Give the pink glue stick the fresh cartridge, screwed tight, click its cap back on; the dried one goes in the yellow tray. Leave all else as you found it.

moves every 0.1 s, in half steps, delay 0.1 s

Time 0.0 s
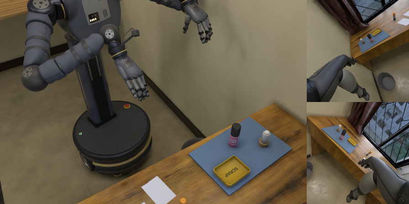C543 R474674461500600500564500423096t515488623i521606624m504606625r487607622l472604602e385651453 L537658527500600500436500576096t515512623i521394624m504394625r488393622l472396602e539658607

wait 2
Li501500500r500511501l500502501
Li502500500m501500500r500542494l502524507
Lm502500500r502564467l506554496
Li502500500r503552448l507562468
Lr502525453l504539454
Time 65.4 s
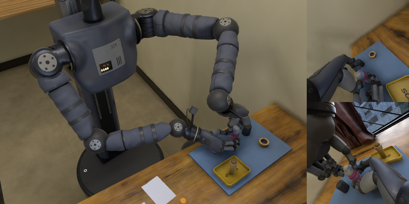C543 R566714428588530538540500408026t515525624i523565625m507566625r490543556l478541551e435704422 L566702429500600501421501438035t515479624i524428625m507428626r490460566l479461559e560632488

L500500500
Lt500499500i500501500m500502500
Ri498481494 Lt500495500i500505500m500506500
L500500500500502500500
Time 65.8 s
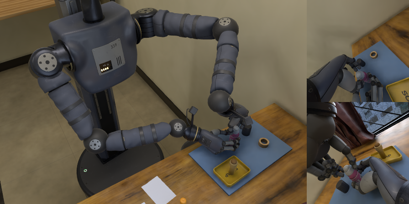C543 R566714428588530538540500408026t515525624i523565625m507566625r490543556l478541551e435704422 L566702429500600501423501437034t515478624i524429625m507429626r490460566l479461559e560632488

Lt500496500i500505500m500506500
L502502499500502500500t500496500i500506500m500506500
L501502497t500496500m500506500
L499500498500504500500t500501500i500506500m500501500
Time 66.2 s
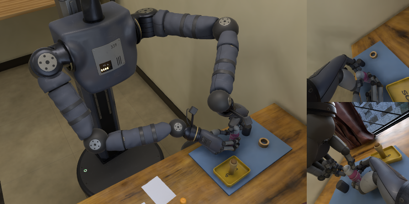C543 R566714428588530538540500408026t515525624i524566626m507566625r490543556l478541551e435704422 L566702429500600501422501438023t515473624i524435626m507436626r490460566l479461559e560632488

Lt501495499i500503499m500504498r500500499
L500502500t501485496i499507497m499508496r500500497l500499498
L502502499500502500500t502477493i498510496m499512495l501500497
L502500499500504500500t501482494i498508497m499509496r500500497l501499497
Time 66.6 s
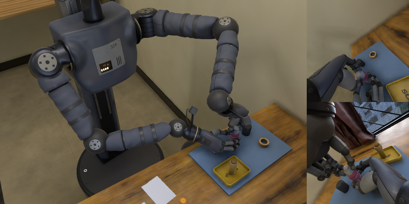C543 R566714428588530538540500408026t515525624i524565626m507566625r490543556l478541551e435704422 L566702429500600501421501439020t515472624i524437625m506437625r490460565l478461558e560632488

L500500500500522500500t501482495i498509498r500500497l501499497
L500500500500550500500t501483495m500509496r500500497
L500500500501578502500r500500497l500500498
L500500500501598502500r500500497l500500498e525480572
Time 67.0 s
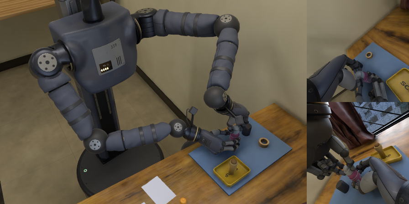C543 R566714428588530538540500408026t515525624i524566626m507566625r490543556l478541551e435704422 L566702429500600501408501462020t515472624i523437626m506437625r490460561l479460555e562631492

Rt503536485 L500500500498608501500
L500502500498612501500t501480494i499511496m500510496r500499497l500499498e524492594
L500502500501612502500t501478493i499512496m500512496l500499498
L500500500501612502500t501475491i498513495m499513494e512502592
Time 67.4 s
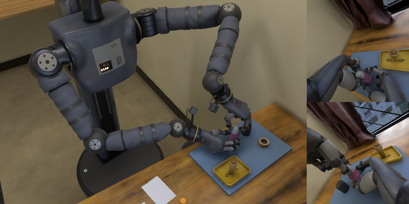C543 R566714428588530538540500408026t516525624i524565626m507566625r490543556l478541551e435703422 L566703429500600501408500540019t515472624i524437626m506437625r490459558l479459553e567628509

L500500500498600501500m499513495r499499499l500499499
L500502500498584501500e501490554
L501502502501576502500r499499499
L500500500501570502500
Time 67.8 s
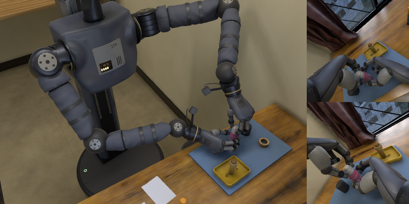C543 R566714428588530538540500408026t516525624i524565626m507566625r490543556l478541551e435704422 L566703429501600501457500590019t515471624i523437625m506437626r490458557l478458551e569627525

L502500499501562502500
L503502501501558502500
L502500499500558500500t501479493i499511496m500512495r500499499e504534505
L502500499500562500500t501483495i499509497m500509496
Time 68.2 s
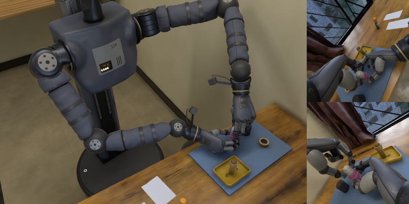C543 R566714428588530538540500408026t516525624i524565626m507566625r490543556l478541551e435704422 L566703429500600501502499600019t515471624i523437625m506438626r490458556l478458551e568627528

L503502501500568500500
L500500500500570500500m499510496
L500500500501580502500t501479493i498511496m499511495e500528452
L500502500501598502500t501477492i498512496m500512495
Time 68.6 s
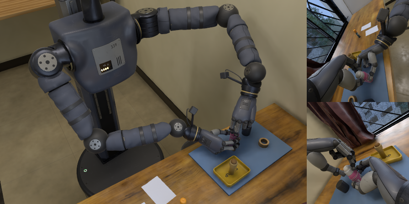C543 R566714429588530538540500408026t516525624i524565626m507566625r490543556l478541551e435704422 L566703429500600501550499587019t515472624i524437625m506437625r490457556l478458551e569636525

L500502500500610500500t501476492i498513496m500513495e490522402
L500502500500612500500
L500500500500606500500
L500500500500596500500e469506400
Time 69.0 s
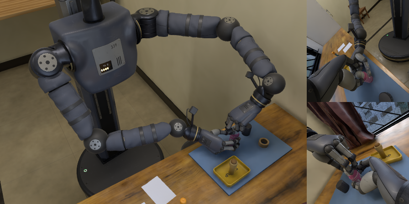C543 R566714429588530538540500408026t516525624i524566626m507566625r490543556l478541551e435704422 L566703429500600500597500525019t515472624i524438625m506438626r490457556l478458551e567641507

L500502500502582499500
L501500502502570499500
L501500502502558499500t497475491m500510495
L503502501502548499500e477494460
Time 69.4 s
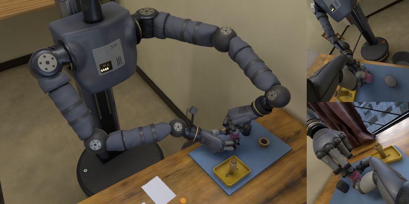C543 R566714429588530538539500408026t516525624i524565626m507566625r490543556l478541551e435704422 L566703429499600500595501468018t519472624i524437626m506440625r490457556l478458551e561642489

L503500501502532499500
Lt494475491
L501500502499504498500
L501500502499502498500t492476491
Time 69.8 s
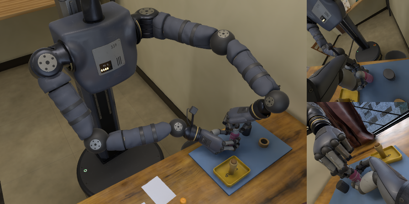C543 R566714429588530537539500408026t517524624i524565626m507566625r490543556l478541551e435704423 L566703429499600501587501451018t520471624i524437626m506440625r490457556l478458551e558642483

hold
L503500501502500499500t495487497i499507498m500505498
L503500501502496499500t501500500i500501500m500501500
L501502502500492500500t500502500i500499500m500498500
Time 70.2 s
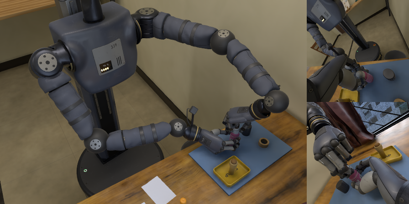C543 R566714429588530537539500408026t517524624i524565626m507566625r490543556l478541551e435704423 L566703429500600501587501451019t520472624i523436626m506440625r490457556l478458551e558642483

L501502502499490498500t500503500i500497500m500497500
L503502501499492498500t499503500i500496500m500496500
L502500499500494500500t498507500i500492500m500489500r500501502l500501501
L500492500500492500500t496514500i500486500m500480499r500502506l501502505
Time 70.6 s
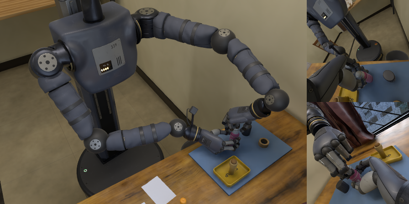C543 R566714429588530538539500408026t516525624i524565626m507566625r490543556l478541551e435704422 L566703429500600500590500456026t521475624i524432626m506436626r490457556l478458551e559642485

L500474500500490500500t496517500i500482499m501477499r500501504l500501503
L509464507500484500500t496512500m501485500r500501503l501502504
L528468521500472500500m501495501r500501505l501502503
L548490538500464500500i500498500
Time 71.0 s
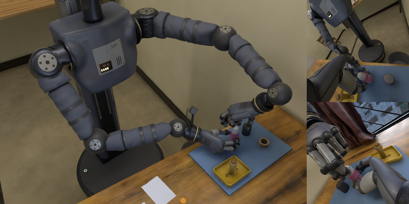C543 R566714428588530538540500408026t516525624i524565626m507566625r490543556l478541551e435704422 L568697430500600501594500466063t516491625i524414625m506413625r490459561l478460555e560640487

L565520553500462500500t499501500m500501500r500500504l500500502e525506555
L563540554500468500500e519516551
L549544540500476500500l500500501e511518532
L529540523500484500500r500500501l500500502
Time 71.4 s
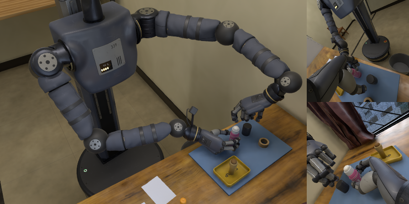C543 R566714429588530538540500408026t516525624i524565626m507566625r490543556l478541551e435704422 L580702441500600501600500491064t515493624i524413625m507414625r490460565l478461558e565641499

L512534508
L503526501
L499512498
hold
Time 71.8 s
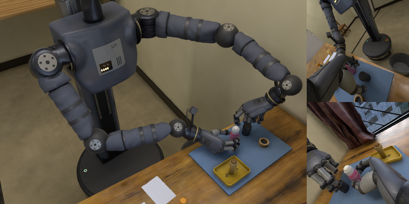C543 R566714428588530538540500408026t516525624i524565626m507566625r490543556l478541551e435704422 L583709443500600501600500496064t515493624i524413625m507414625r490460566l478461560e565644500

hold
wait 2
L500508500t500495500i500505500m500505500
L500518500
L499524498i500505500m500505500
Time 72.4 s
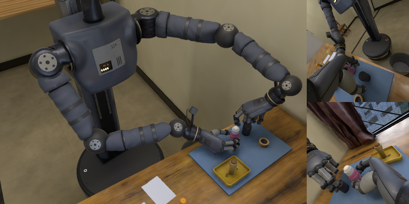C543 R566714428588530538540500408026t516525624i524565626m507566625r490543556l478541551e435704422 L583709443500600501600500495063t515492625i524414625m507415625r490460566l478461560e565645500

L499526498t500496500i500505500m500505500
L500524500t500496500i500505500m500505500
L500520500t500496500i500505500m500505500
L502518499t500496500i500505500m500505500
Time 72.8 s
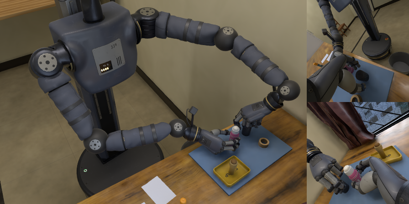C543 R566714428588530538540500408026t516525624i524565626m507566625r490543556l478541551e435704422 L583714443500600501600500495050t515487625i524421625m507422625r490460566l478461560e564648499

L502516499t500496500i500505500m500505500
L500508500t500496500i500505500m500505500
Lt500496500i500505500m500505500
L500500500t500495500i500505500m500505500
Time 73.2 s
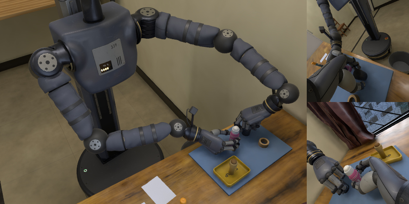C543 R566714428588530538540500408026t516525624i524565626m507566625r490543556l478541551e435704422 L583717443500600501600500495040t515482625i524427625m506428625r490460566l478461560e564649498

Lt500495500i500505500m500505500
Lt500495500i500505500m500505500
Lt500495500i500505500m500505500
Lt500494499i500502499m500503499
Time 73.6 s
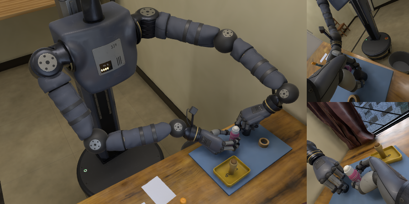C543 R566714428588530538540500408026t516525624i524565626m507566625r490543556l478541551e435704422 L583717443500600501600500495030t515478625i524433625m506433626r490460566l478461560e564649498

Lt501481495i499508498m499508497r500500498l501499498
Lt502469489i498513495m499513493r500500497
Lt503466487i498516495m499516493l501499497
Lt503467487i498518494m500517492r500500497l501500497
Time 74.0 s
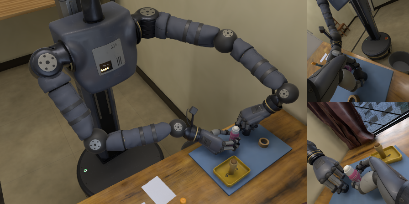C543 R566714428588530538540500408026t516525624i524565626m507566625r490543556l478541551e435704422 L583717443500600501600500495025t516475624i524434625m506435625r490460565l479461558e564649498

Lr500500497
L500498500r500500497l500500498
L500484500500498500500r500500497l500500498
L502466499500496500500
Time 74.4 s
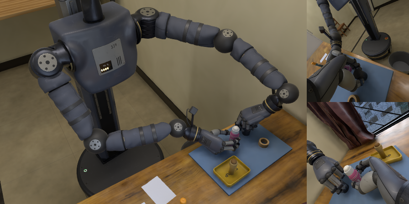C543 R566714428588530538540500408026t516525624i524565626m507566625r490543556l478541551e435704422 L583717443500600501600500495024t516474624i525435625m507435625r490460561l479460555e564649498

L502448499500492500500m498517493r500499497l500499498e509470516
L500434500501490502500e508464520
L497422499499490503500e508460525
L493422494500486500500t503468488i496517494r500499498l500499498e507462523
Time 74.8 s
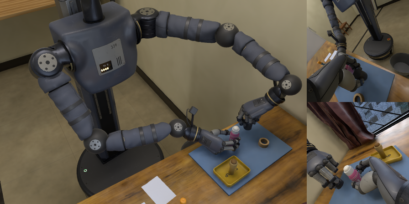C543 R566714428588530538540500408026t516525624i524565626m507566625r490543556l478541551e435704422 L583707443500600501600500501023t516473624i525435625m506435625r490459558l479459553e566644502

L470438474500474500500e507472523
L447458455500464500500e507478521
L439474447501464502500r499499499
L443484452499468503500
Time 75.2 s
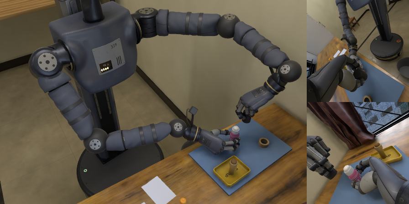C543 R566714428588530538540500408026t516525624i524565626m507566625r490543556l478541551e435704422 L576693438500600500598500518024t516474624i524435625m506435625r490459556l478458551e567637507

L457490464498474501500
L473492477498482501500
L488496488
L497500497500498500500
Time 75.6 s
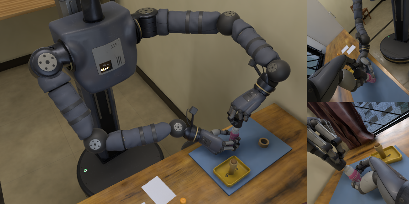C543 R566714428588530538540500408026t516525624i524565626m507566625r490543556l478541551e435704422 L567690430499600500593501537024t516474624i524435625m506435625r490458556l478458551e568636509

L500502500
hold
L502502499t502465485i497519493m500518492r500499500
L500510500501500502500t503463484i497520493
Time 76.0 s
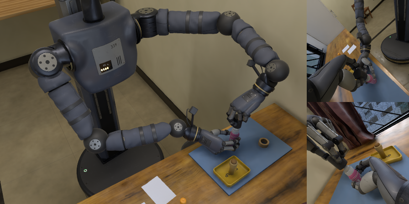C543 R566714428588530538540500408026t516525624i524565626m507566625r490543556l478541551e435704422 L566690429499600500592500538024t516474624i524435625m506435625r490458556l478458551e568636509

L500520500502500504500t503462483m499519491
L502526499
L502528499e499506492
L499532498
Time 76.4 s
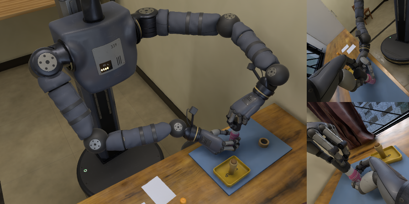C543 R566714428588530538540500408026t516525624i524565626m507566625r490543556l478541551e435704422 L567695429498600501592502538023t516473624i523434625m505435625r490457556l478458551e567638508

L499532498i497522492
L500530500
L500526500
L500522500
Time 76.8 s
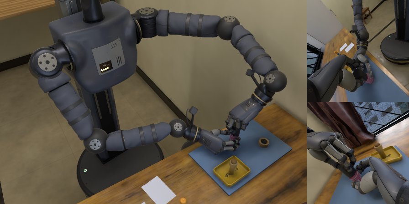C543 R566714428588530538540500408026t516525624i524565626m507566625r490543556l478541551e435704422 L566701429498600501592502538024t516474624i523434625m504435625r490457556l478458551e567640507

L502520499
L502526499502500499500t502462483
Rt504536486i497480493 L503530501
L503528501t504461483i498521493
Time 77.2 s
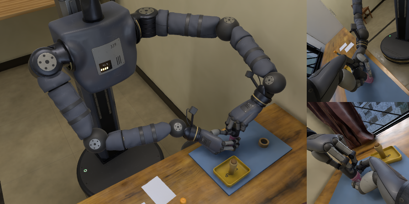C543 R565714428588530538539500408026t516525624i524566626m507566626r490543556l478541551e435704422 L566702429498600500592502538024t516474624i523434625m504436624r490457556l478458551e567641507

L503528501
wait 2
L503520501
L503512501
L503506501
L503500501
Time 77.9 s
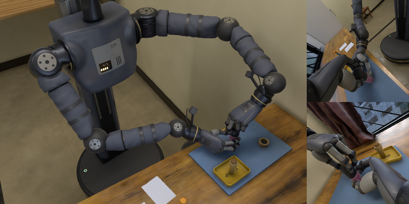C543 R565714428588530538540500408026t516525624i525565626m507566625r490543556l478541551e435704422 L566702429498600501592502538024t517474624i524434626m504436624r490457556l478458551e567641507

L501498502
L500498500
L500496500
hold
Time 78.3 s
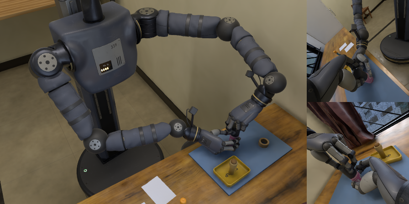C543 R566714428588530538540500408026t516525624i525565626m507566625r490543556l478541551e435704422 L566702429498600501592501538024t517474624i524434626m504436625r490457556l478458551e567641507

hold
R499504498t502528491i497485495m499488496 L500500500t502470489i498516495m501515494
R499502498t501510498i499495499m499496499e501494491 Lt500489497i499506498m501505498
Rt500499500i500501500m500501500 Lt500501500i500499500m500499500
R499502498t500498500i500502500m500502500 L500502500t500502500i500498500m499498500
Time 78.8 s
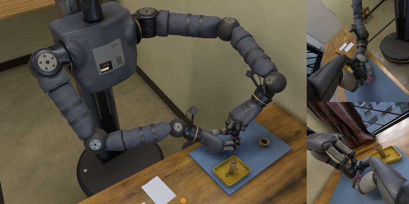C543 R566714428588530538540500408027t516524624i525566626m507566626r490543556l478541551e435703421 L566702429498600501592501538025t517474624i524434626m505435625r490457556l478458551e567641507

Rt500498500i500503500m500503500 Lt500502500i500497500m499497500
Rt500497500i500504500m500504500 Lt500503500i500496500m499496500
R500500500t499491499i499512499m500511499r500498504l500499504 Lt499511500i500489500m501488500r500501502l501502502
Rt499484499i499518499m500518499r500499504l500499503 L500500500t499517500i500482500m501481500r500502506l501502505
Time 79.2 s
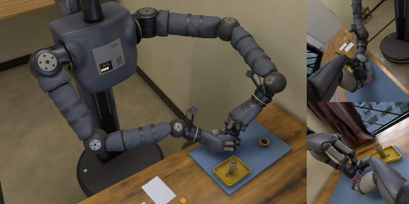C543 R566715428587531538539500408033t517521625i525569626m507569626r490543556l478541551e435703421 L566702429498600501592501538032t517478624i524430626m504432625r490457556l478458551e567641507

Rt499485500i499518500m500517500r500498507l501498506 Lt499516500i500483500m502482500r500501504l500501504
R498498501i499511500l501500503 L500496500r500501503l500501503
R485496495r500500504l500500503 L500484500r500500502l500500502e501486502
R469494487r500500502l500500502 L500468500e503480501
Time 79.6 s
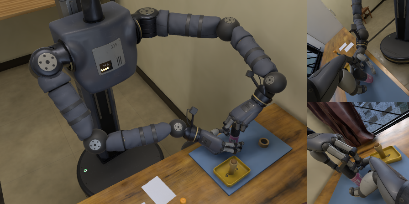C543 R565714428587530538539500408068t515505624i524588626m507588625r490541562l478540556e435703421 L567701429498600501592501538068t515495624i524412626m505412625r490459561l478460555e567641507

R453488481r500500502 L500448500r500500502l501500502e499474503
R444482475r500500502 L500432500r500500502
R439466473r500500502l501500501e444492454 L510418502r500500502l500500502
R437446474e444480449 L518414508r500500502l500500502
